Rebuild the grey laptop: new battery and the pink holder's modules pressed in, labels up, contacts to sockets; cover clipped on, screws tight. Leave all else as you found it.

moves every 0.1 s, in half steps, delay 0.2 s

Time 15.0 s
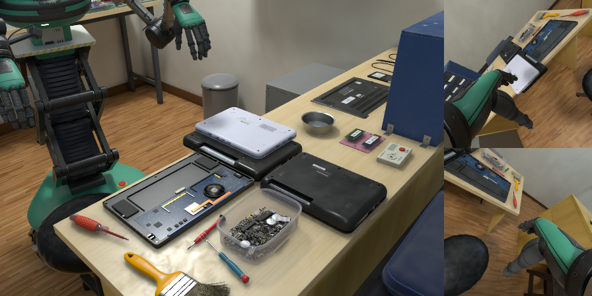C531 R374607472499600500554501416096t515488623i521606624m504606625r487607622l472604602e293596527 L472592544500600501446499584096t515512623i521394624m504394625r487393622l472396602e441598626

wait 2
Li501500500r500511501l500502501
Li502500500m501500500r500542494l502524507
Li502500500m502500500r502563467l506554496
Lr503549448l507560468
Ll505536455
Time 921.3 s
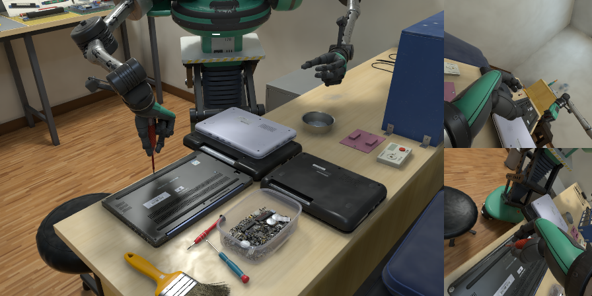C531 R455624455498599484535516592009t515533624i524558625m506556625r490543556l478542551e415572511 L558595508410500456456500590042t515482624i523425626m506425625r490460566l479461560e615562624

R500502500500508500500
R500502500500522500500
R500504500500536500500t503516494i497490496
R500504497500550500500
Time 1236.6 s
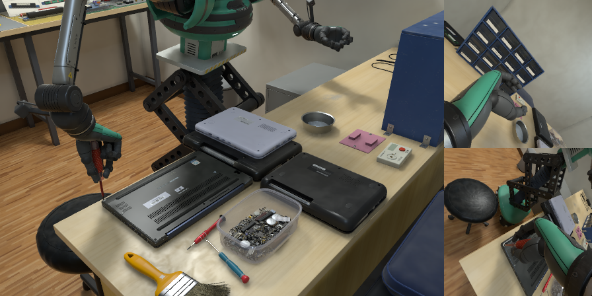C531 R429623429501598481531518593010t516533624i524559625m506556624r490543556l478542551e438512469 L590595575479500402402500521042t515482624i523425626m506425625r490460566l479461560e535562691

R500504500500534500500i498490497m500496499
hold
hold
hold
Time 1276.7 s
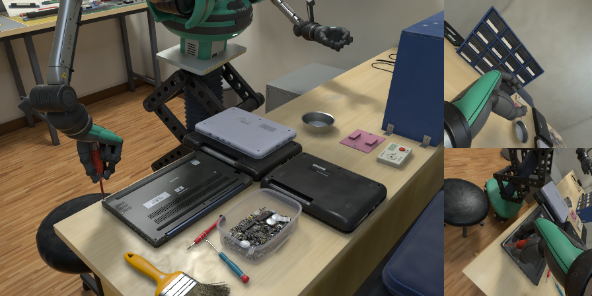C531 R430623428497598482545517588009t515533624i524558625m506556625r490543556l478542551e436513470 L590595575479500402402500521042t515482624i523425626m506425625r490460566l479461560e535562691

R500504500500512500500
hold
hold
R500504500500508500500
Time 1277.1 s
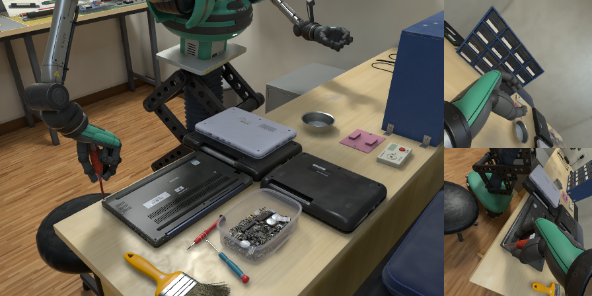C531 R430623428493598483566517573009t515533624i524558625m506556625r490543556l478542551e435513471 L590595575479500402402500521042t515482624i523425626m506425625r490460566l479461560e535562691

R498504499500522500500
R498506499500538500500
R498504499500550500500
R498504499503564500500
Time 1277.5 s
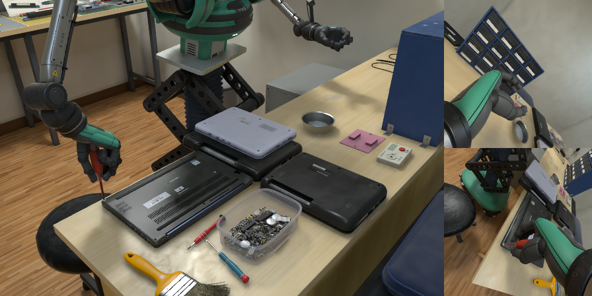C531 R429623428491598484573517566009t515533624i524558625m506556625r490543556l478542551e435512471 L590595575479500402402500521042t515482624i523425626m506425625r490460566l479461560e535562691

R500504497503576500500
R500504497500584500500
R498504499500584500500
R497504500500576500500t504517494m500497499
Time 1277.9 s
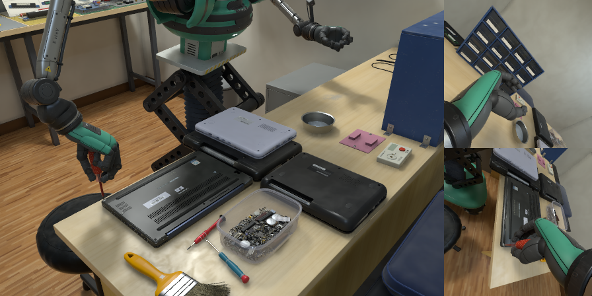C531 R429623428485598490596517524009t515533624i524558625m506556625r490543556l478542551e434510473 L590595575479500402402500521042t515482624i523425626m506425625r490460566l479461560e535562691

R498504499503564500500
R498504499503544500500
R499504502500522500500
hold
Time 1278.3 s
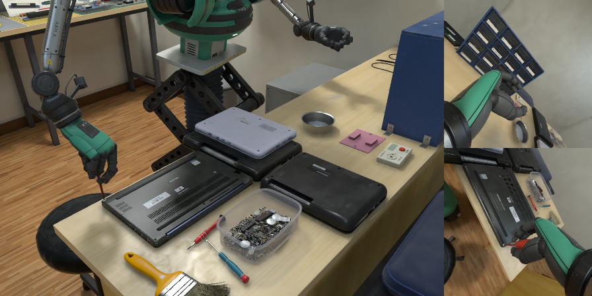C531 R429623427482598499595517474009t516533624i524558625m506556625r490543556l478542551e433506476 L590595575479500402402500521042t515482624i523425626m506425625r490460566l479461560e535562691

hold
hold
R500504500500506500500
R500506500500520500500
R497506500502538501500
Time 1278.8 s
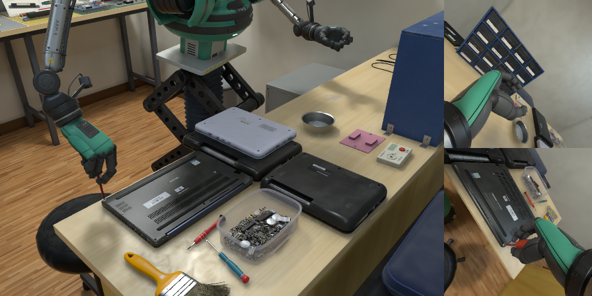C531 R429623428482598500593517469009t516533624i524558625m506556625r490543556l478542551e433505477 L590594575479500402402500521042t515482624i523425626m506425625r490460566l479461560e535562691

R497504500503552500500
R497504500501564498500
R497504500500576500500
R497504500502582501500
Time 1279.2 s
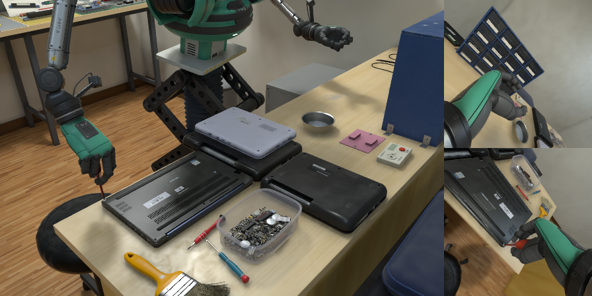C531 R428623428482598505583518447009t516533624i524559625m506556625r490543556l478542551e433503479 L590595575479500402402500521042t515482624i523425626m506425625r490460566l479461560e535562691

R497506500502582501500
R499504502500576500500
R497504503500564500500
R500504503503544500500
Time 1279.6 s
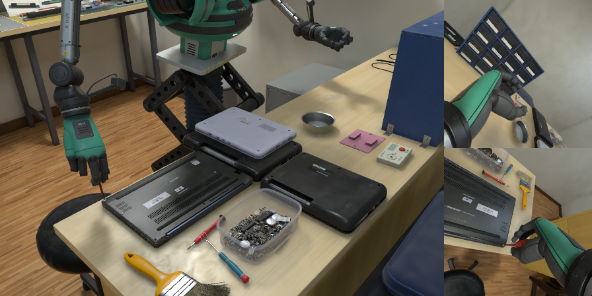C531 R428624427487598513542517411009t516533624i524558625m506556625r490543556l478542551e431500483 L590595575479500402402500521042t515482624i523425626m506425625r490460566l479461560e535562691

R502504501503520500500
hold
R502504501500500500500
hold
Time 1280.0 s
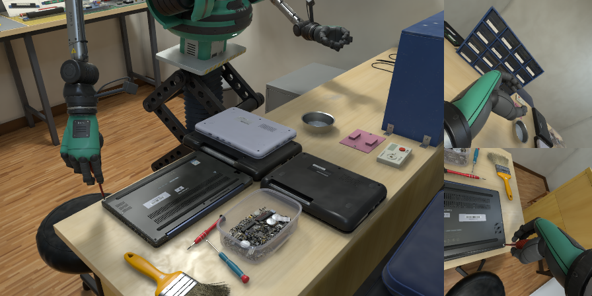C531 R428623428492598517511518402009t516533624i524559625m506556625r490543556l478542551e425501488 L590594575479500402402500521042t515482624i523425626m506425625r490460566l479461560e535562691

hold
hold
R502494501
R500486500500492500500
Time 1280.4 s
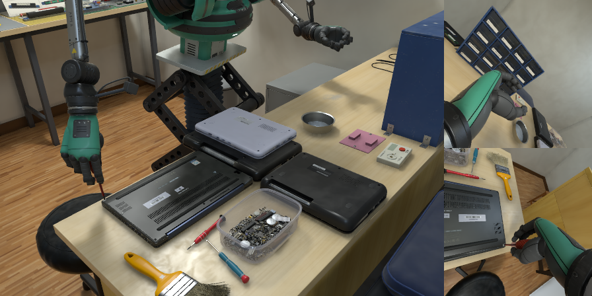C531 R428623428492598517511517402009t516533624i524559625m506556625r490543556l478542551e425501489 L590594575479500402402500521042t515482624i523425626m506425625r490460566l479461560e535562691

R501486496499454502500t502514496m500498500
R504492498499412502500t501512497i497492497m501499500e554494459
R506500502500390500500t501513496i497491497e527512463
R502500504500386500500t502515495m500498499
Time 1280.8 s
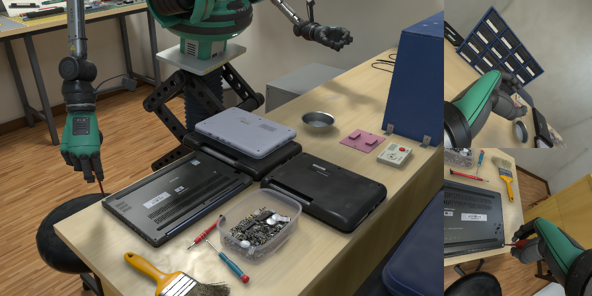C531 R428621427490598515524517404010t516533624i524559625m506556625r490543556l478542551e431498486 L590594575479500402402500521042t515482624i523425626m506425625r490460566l479461560e535562691

R499500504498386499500t502516495i498490497m500497499
R502500504498386499500t502517494i498489496m500496498
R502500504500384500500
R502500504500384500500
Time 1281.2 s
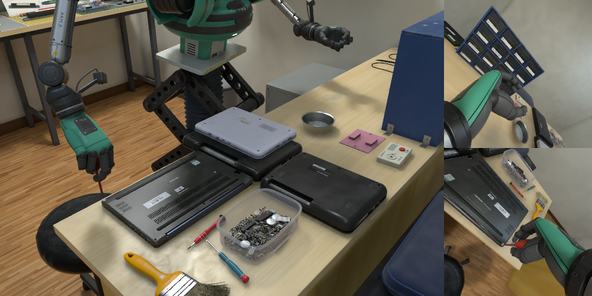C531 R428621428481598502586518451010t516533624i523559626m506556625r490543556l478542551e435502479 L590594575479500402402500521042t515482624i523425626m506425625r490460566l479461560e535562691

R500500503498386499500
R499500504498386499500
R499500504500386500500
R499500502500386500500
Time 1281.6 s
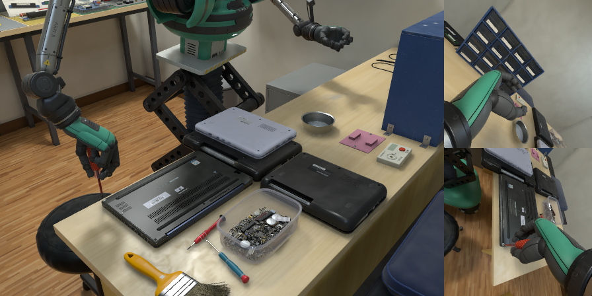C531 R429621428486598487593518531010t516533624i523559625m506556625r490543556l478542551e434508474 L590595575479500402402500521042t515482624i523425626m506425625r490460566l479461560e535562691

R499500502498386499500
R497500500498386499500
R497500500498386499500e522494492
R497500500497384500500
